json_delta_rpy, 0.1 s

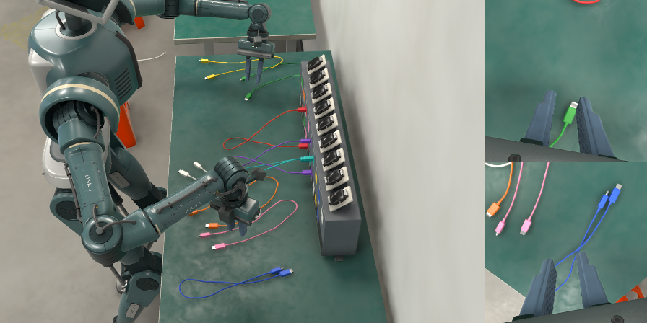R 405 -371 177, 4 6 -100, 83 -56 0, 24. L 467 300 96, -14 -45 -88, -96 29 0, 24. Base. Camera 421 -1351 1427, 0 69 -72, 100 -3 -2

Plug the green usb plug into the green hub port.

{"left": {"position": {"x": -3.5, "y": 9.5, "z": -9.4}, "rotation": {"roll": -0.4, "pitch": 0.1, "yaw": -3.6}}}
